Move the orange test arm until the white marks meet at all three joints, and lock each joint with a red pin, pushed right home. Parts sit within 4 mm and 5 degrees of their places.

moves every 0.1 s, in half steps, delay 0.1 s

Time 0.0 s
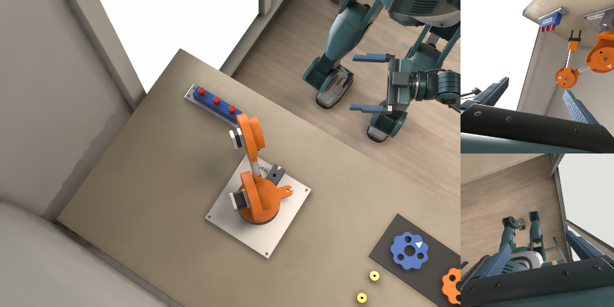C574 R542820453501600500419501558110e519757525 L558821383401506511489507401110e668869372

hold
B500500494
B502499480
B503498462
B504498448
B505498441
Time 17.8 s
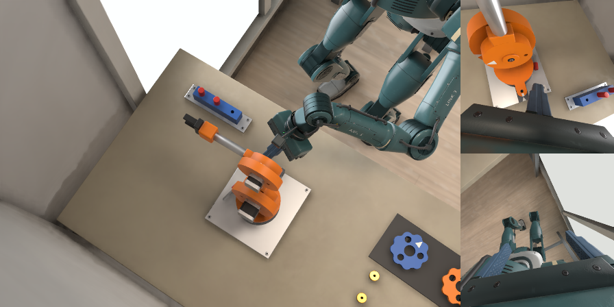C574 R537820469501600500436501577110e533757545 L508853347448581472453500588000e600849356

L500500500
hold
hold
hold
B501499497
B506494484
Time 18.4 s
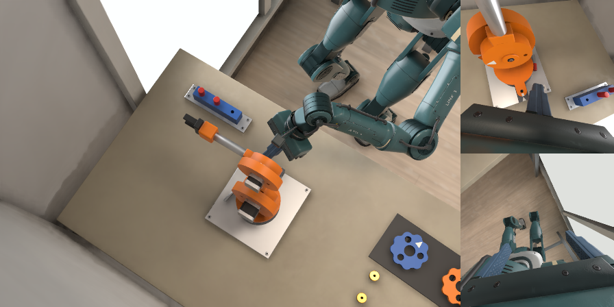C574 R537820469501600500436501577110e533757545 L508853347448581472453500588000e600849356

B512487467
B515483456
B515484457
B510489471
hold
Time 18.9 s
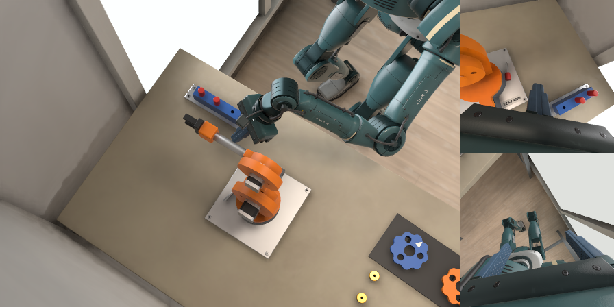C574 R529820479501600500445501584110e533757555 L486853361445581478464500593000e579849359

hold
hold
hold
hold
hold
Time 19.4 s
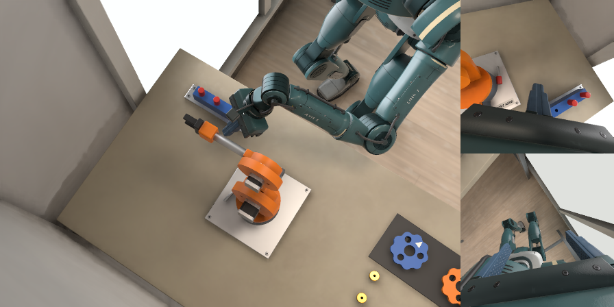C574 R528820481501600500447501585110e534757556 L483853363445581479465500594000e576849360

hold
L500500500479532492529
L500500500455564484500
L500500500448576483500
L500500500450576481500
L500500500448576480500
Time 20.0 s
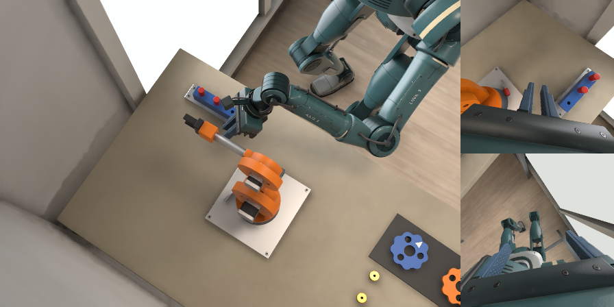C574 R528820481501600500447501585110e534757556 L483853363444580479503527596019e577845357

L500498500447576481500
L500500500448576483500
L500500500450576481500
L500500500448576480500
L500500500447576481500
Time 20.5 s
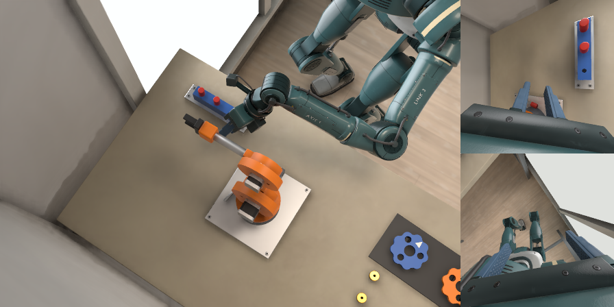C574 R528820481501600500447501585110e534757556 L483853363444581479566558548029e579838352

L500500500450576481500
L500502497451572480500
L498516480461544479500
L496534463471514478500
L495542453475498476500
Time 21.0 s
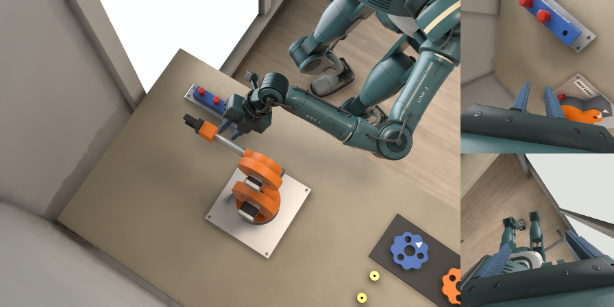C574 R528820481501600500447501585110e534757556 L483854361447582477584547474029e580831350

L493542449474494475500
L493540449474496475500
L495540450474496475500
L495538450474496475500
L493536452474496475500
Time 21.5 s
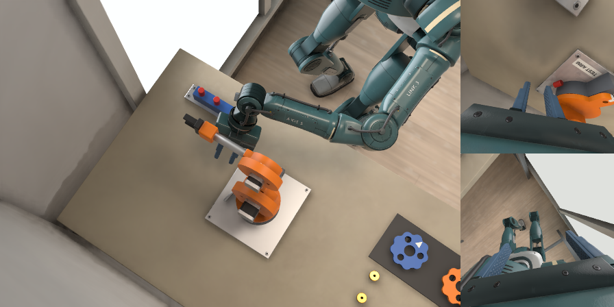C574 R528820481501600500447501585110e534757556 L481866348468584456593519469029e571829355

L493534452473496476500
L495532453474496478500
L494524462481496482500
L495516474485498487500
L498508486490500493500
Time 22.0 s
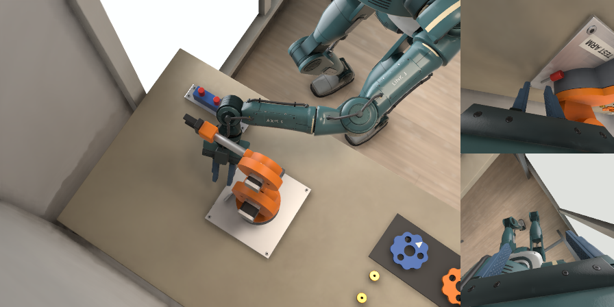C574 R528820481501600500447501585110e534757556 L480874335488576437596492472029e561829365

L499506490496500496500
L500504494497500497500
hold
hold
hold
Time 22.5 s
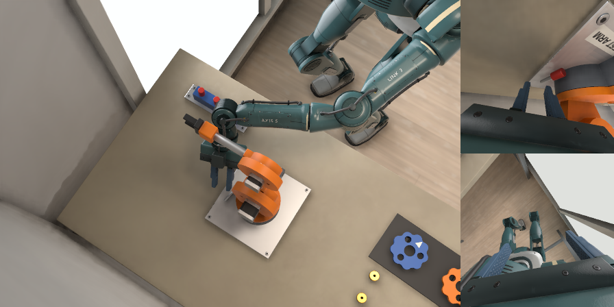C574 R528820481501600500447501585110e534757556 L479876332491573433595486472029e559830368

L506506489500498500500
L511514479499498501500
L511518476499498501500
L505516479
L501514483
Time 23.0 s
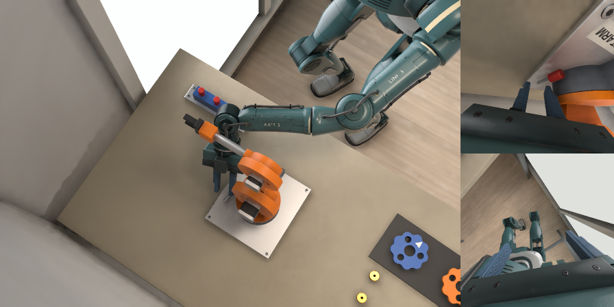C574 R528820481501600500447501585110e534757556 L481878329492573432595486474029e560831367

L499514487
L499512490
L500508492
hold
hold
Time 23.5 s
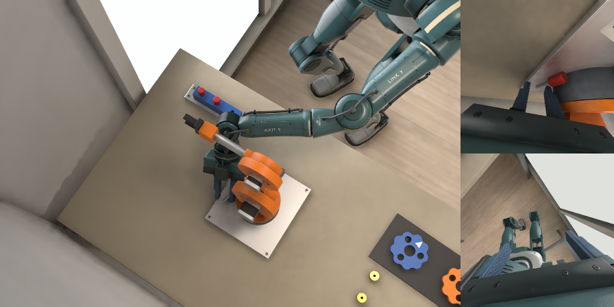C574 R528820481501600500447501585110e534757556 L481881325492573432595486474029e560832368

L500502500
hold
L500500500500500500497
L500500500500500500496
L500502500500500500497
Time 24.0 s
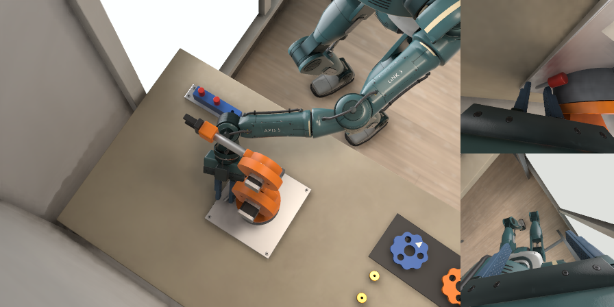C574 R528820481501600500447501585110e534757556 L481882325492573432595486474025e560832368

hold
L500502500500500500497
hold
L500500500500500500497
hold
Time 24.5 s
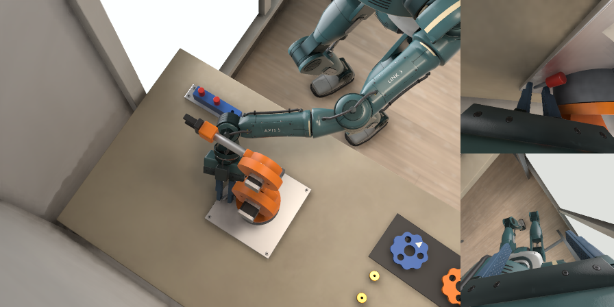C574 R528820481501600500447501585110e534757556 L481882325492573432595486474017e560833368

L500500500500500500497
hold
L500500500500500500497
hold
L500500500500500500497
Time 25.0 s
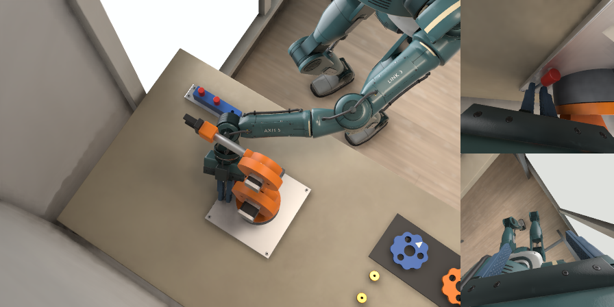C574 R528820481501600500447501585110e534757556 L481882325492573432595486474011e560833368

hold
hold
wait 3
L505498512501508501497
L508494523503516506500
L513496529504520507500
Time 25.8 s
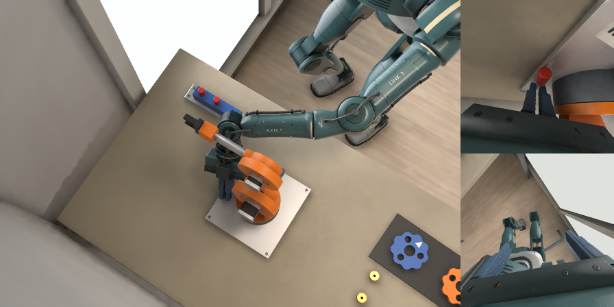C574 R528820481501600500447501585110e534757556 L482882327488573433594487470007e561833366

L514498533504524507500e551498452
L517500536504526507500
L519500535505524509500
L520502530505524509500
L519502529504524507500
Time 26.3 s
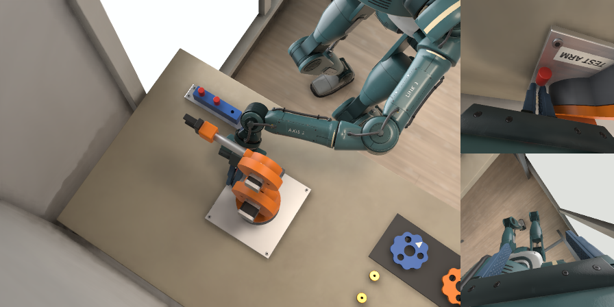C574 R528820481501600500447501585110e534757556 L486881336468574440586496449007e575833354

L515502522504518504500
L511502515503512503500
L505502509
L504504504500502500522
hold
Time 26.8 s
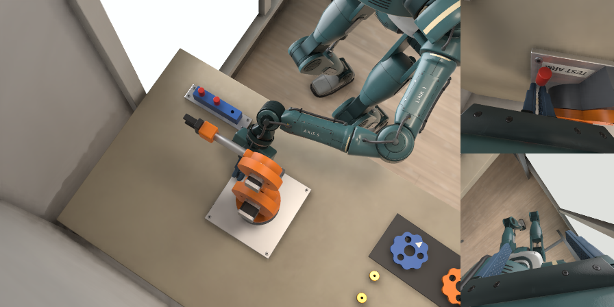C574 R528820481501600500447501585110e534757556 L489882341459574446579499439007e583834349

hold
hold
hold
hold
L501500504
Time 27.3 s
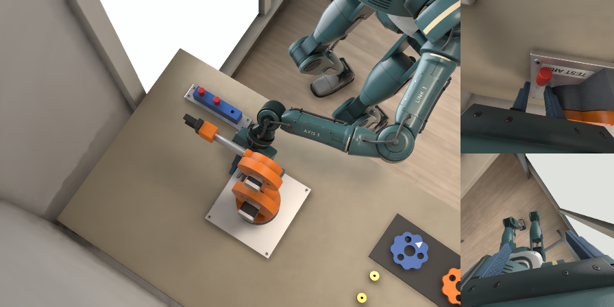C574 R528820481501600500447501585110e534757556 L489882341459574446579499439029e583834349

L511494515501500499500
L523486528503500497507
L528480536503500497500
L531482539503500497500
L527484535504500499500
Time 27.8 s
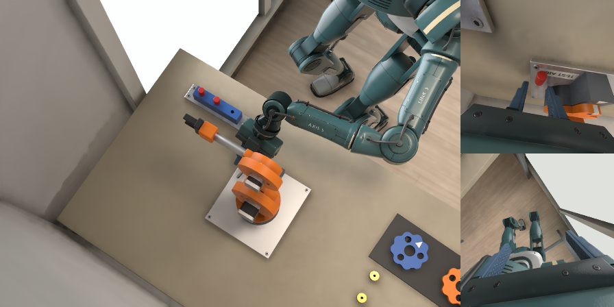C574 R528820481501600500447501585110e534757556 L494879347460575448579499438036e585833347

L523486528503500497500
L515490519503500497500
L508496512
L504498504
hold
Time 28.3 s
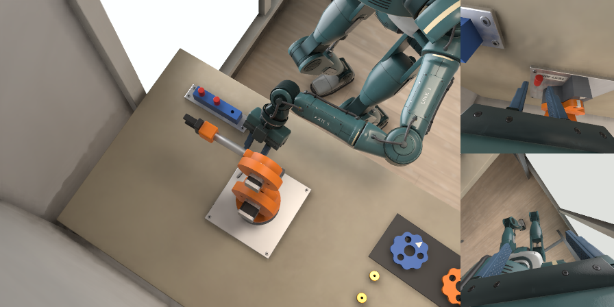C574 R528820481501600500447501585110e534757556 L499877353461577450579500438036e587832346

hold
hold
L495516494500498500500
L491530487
L491530484501498499500
L493522487
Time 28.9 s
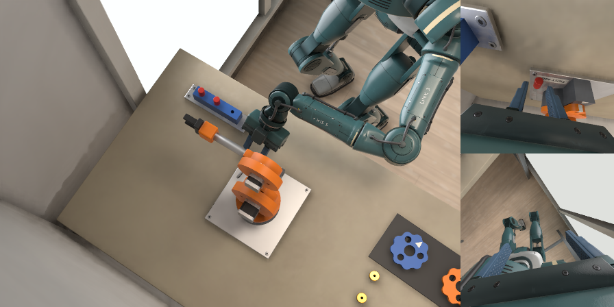C574 R528820481501600500447501585110e534757556 L498880352461577449579500439036e587834347

L496512493
hold
hold
L500498500500500500464
hold
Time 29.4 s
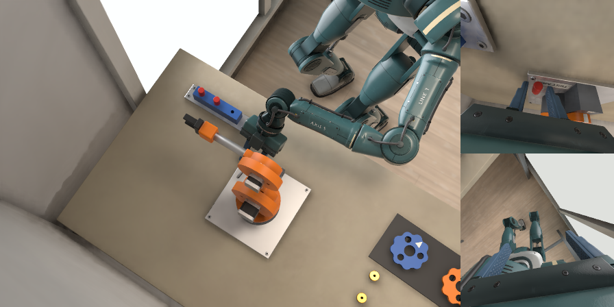C574 R528820481501600500447501585110e534757556 L497883350462577450580500439036e586835347

hold
hold
hold
hold
L500496500
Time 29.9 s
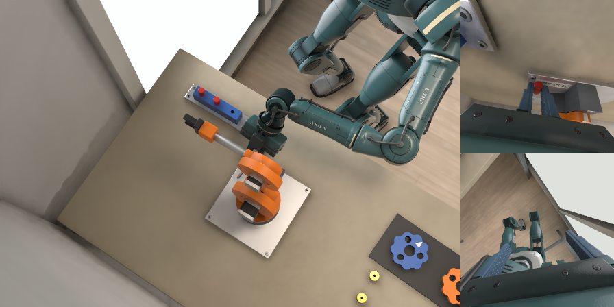C574 R528820481501600500447501585110e534757556 L497882350462578450580500439016e586835347

L500468500
L501434501
L508410503
L511402503e502450490
L511414503
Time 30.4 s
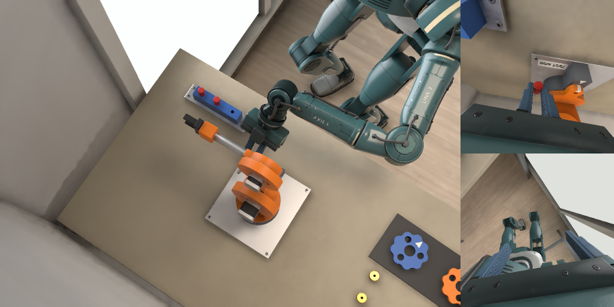C574 R528820481501600500447501585110e534757556 L498867350462577450580500439016e587830346

L510436502503494503500
L506466500516468520500
L501490499530440538500
L500502500535426547500
L499502499536424548500
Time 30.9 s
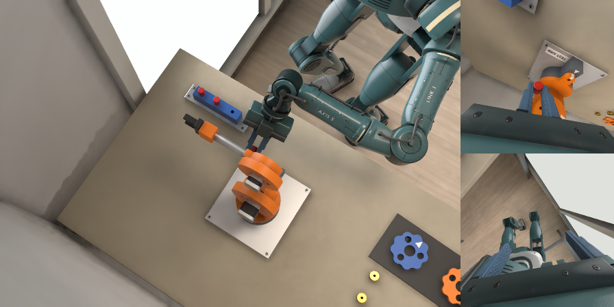C574 R528820481501600500447501585110e534757556 L500856351462578450591524467016e587825345

L499500501536424548500
L500500500536424548500
L500500500535424549500
L500500500536424548500
L500500500536424548500
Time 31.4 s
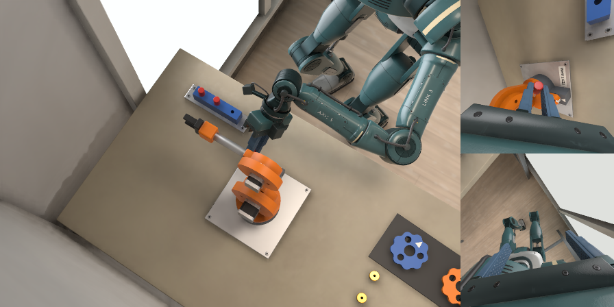C574 R528820481501600500447501585110e534757556 L500856351462577449566561543016e586834347

L500500500536424548500
L500500500536424548500
L500500500536424548500e495532515
L500500500535424549500
L500500500535424549500
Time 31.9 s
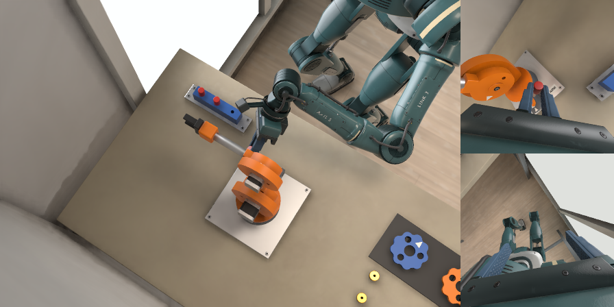C574 R528820481501600500447501585110e534757556 L500856351462577449489551585016e584843352

L500502500536424548500
L503500497535432547500
L522494482521464540500
L541488468506498533500
L553486457499514528500
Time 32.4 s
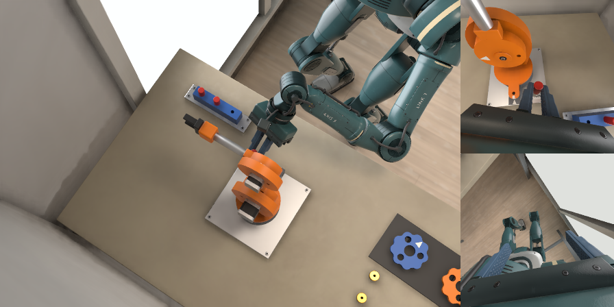C574 R528820481501600500447501585110e534757556 L503855348456575450434510574016e585853356

L552490459496516525500e616510466
L541496470495514521500
L526502481497510514500
L513508491
L504510496500500503500
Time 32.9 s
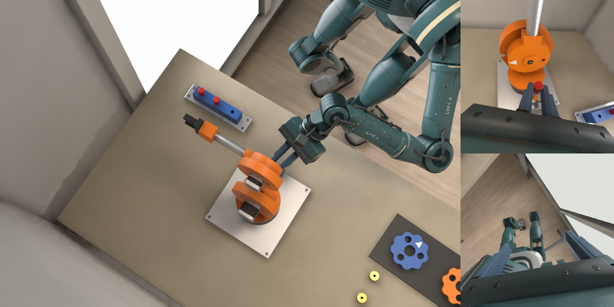C574 R528820481501600500447501585110e534757556 L514854340437563455442501581016e611856349

hold
L500502500
hold
hold
L500502500497500503500
L500504500494500505500
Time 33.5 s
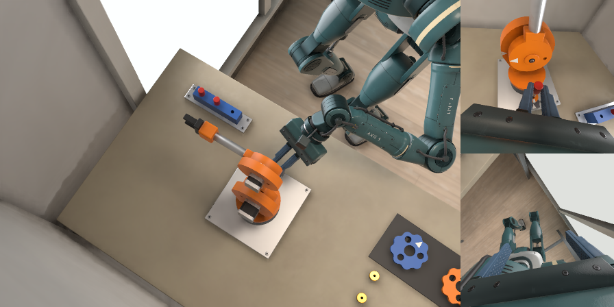C574 R528820481501600500447501585110e534757556 L514855340437562454442500581016e613857349

L500506500494500505500
L500506500494500505500
L500510500
L500516500
L500520500
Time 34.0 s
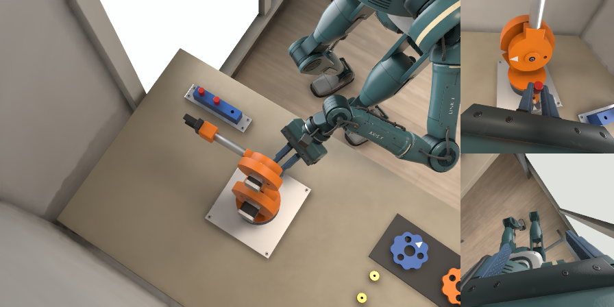C574 R528820481501600500447501585110e534757556 L514857340434558452442501581016e616859350

L500526500
L501536501
L500550500503500497500
L499562499
L499572499
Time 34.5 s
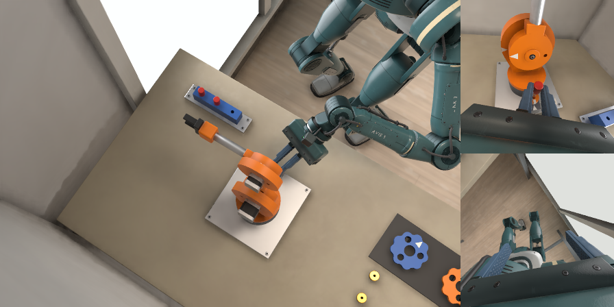C574 R529820481500600499447501585110e534757556 L514859341431552450442501581017e619860352

L500576497
L499564496
L496552496
hold
hold
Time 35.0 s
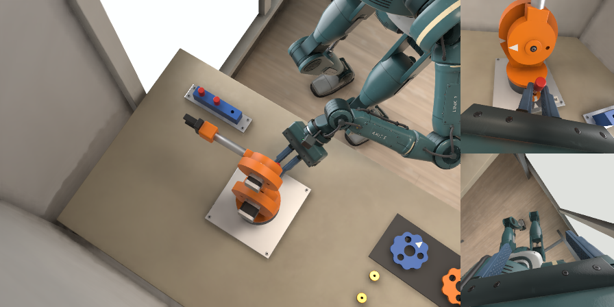C574 R529820481501600499447501585110e534757556 L514863341431552450442501581017e620862353

hold
L499530499505500493500
L499514499502500496500
L499504499501500499500
L499496499
L499492499506500495500
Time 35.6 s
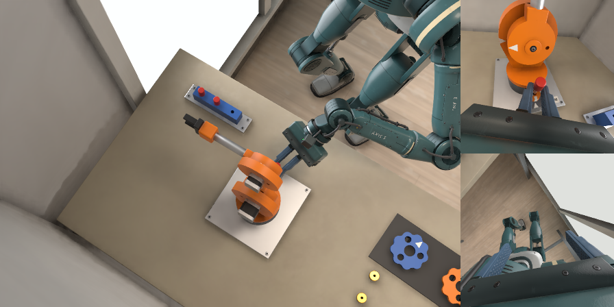C574 R528820481501600500447501585110e534757556 L514863341431552450442501581017e620862353

L499490499510500490500
L499492499512500486500
L499496499513500485500
L499500501510500490500
L499500501506500495500
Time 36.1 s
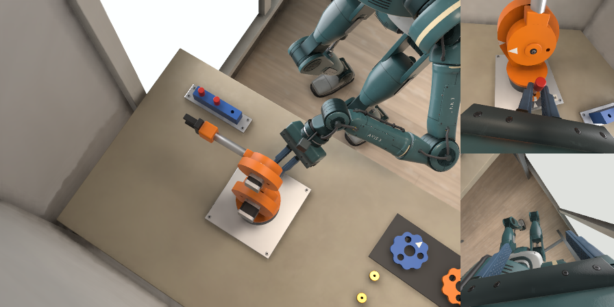C574 R528820481501600500447501585110e534757556 L514861340436563455442499581017e615860351

L500500500
L500500500501500499500
hold
hold
hold
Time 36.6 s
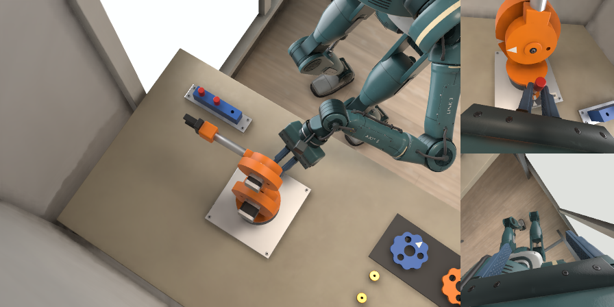C574 R528820481501600500447501585110e534757556 L514861341438566457442498581017e614859351

L501504499
L501506499501500499500
L501508499
L500508500
L500512500
L500512500
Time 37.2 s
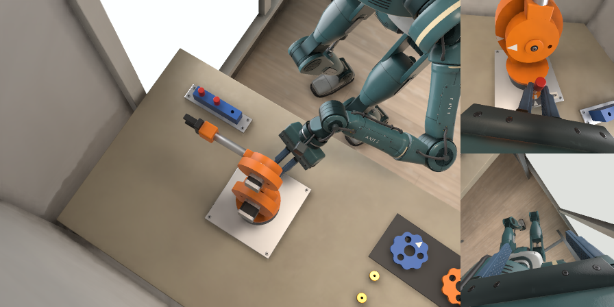C574 R528820481501600500447501585110e534757556 L514863340439567458442498581017e614859351

L500512500
L500512500
L500512500
L500512500
hold
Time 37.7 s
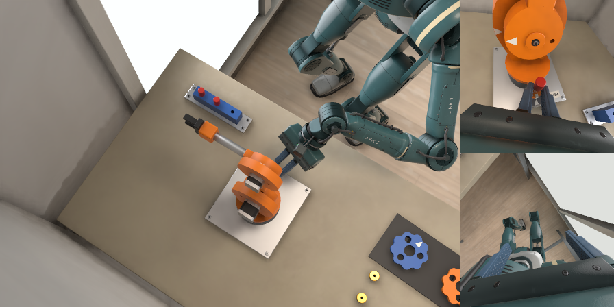C574 R528820481501600500447501585110e534757556 L514866340439567458442498581017e615861352

hold
hold
L500500500499500499510
hold
hold
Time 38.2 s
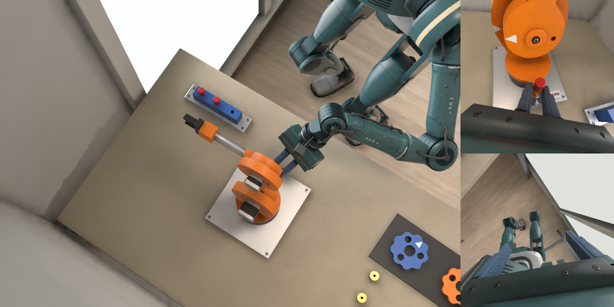C574 R528820481501600500447501585110e534757556 L514867340439567457442499581024e616861352

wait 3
L500502500
L500504500501500501474
hold
L500502500500500500500
hold
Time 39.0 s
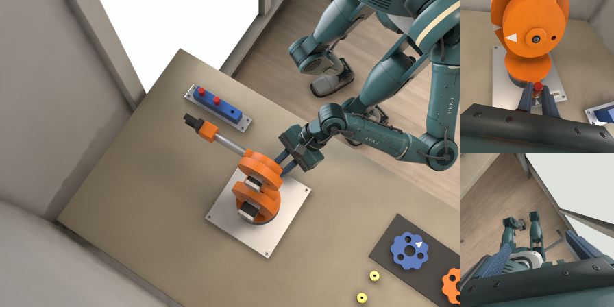C574 R528820481501600500447501585110e534757556 L514868340439566457442498581017e616861352

hold
L501504501
L501508501
hold
hold
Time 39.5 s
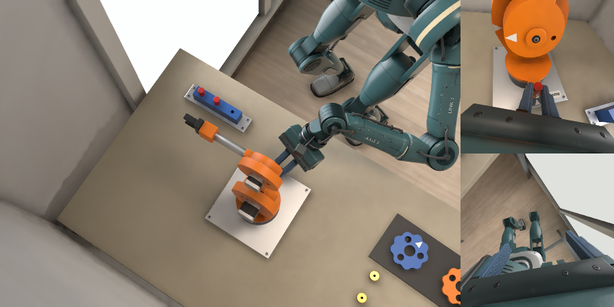C574 R528820481501600500447501585110e534757556 L514868340438566457442499581016e616861352

L499508501
hold
hold
L500504500
L500502500500500500512
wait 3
L500496500500500500508
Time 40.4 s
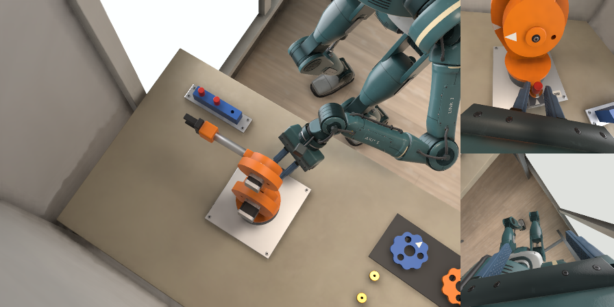C574 R528820481501600500447501585110e534757556 L514868340438566457442499581028e616861352

L503488503e502490493
L505476509501502499500
L498464524503506497500
L483456543502514496500
L461470564502522493500
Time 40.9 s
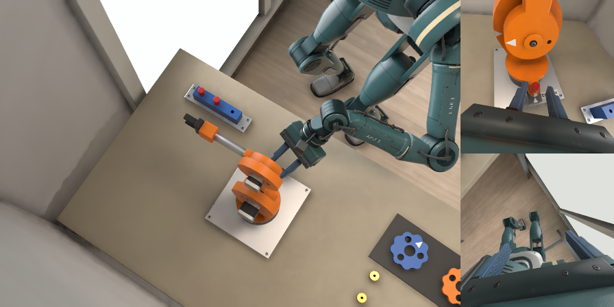C574 R528820481501600500447501585110e534757556 L514863343438567459443499582036e615859351

L443486577502528490500
L436494584503530489500
L436496584503532489500
L437498583503532489500
L437498583503532489500
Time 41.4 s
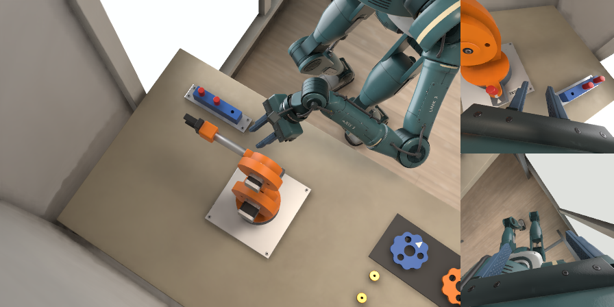C574 R528820481501600500447501585110e534757556 L500858363436573476466501594036e596858354

L436500584503532489500
L439502584503532492500
L443502577503528492500
L451504568503524492500
L464512547502518496500
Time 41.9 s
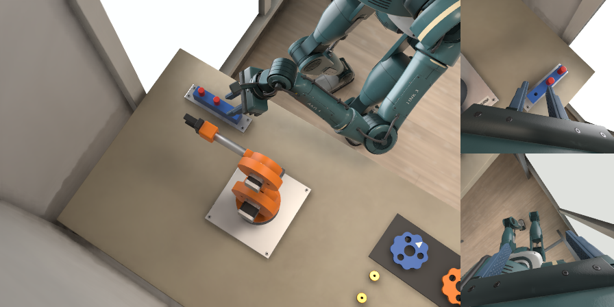C574 R528820481501600500447500585110e534757556 L483859385440580496494501600036e576854363

L479516522501510499500
L490516507
L496510501500500500500
L499506501
L500502500
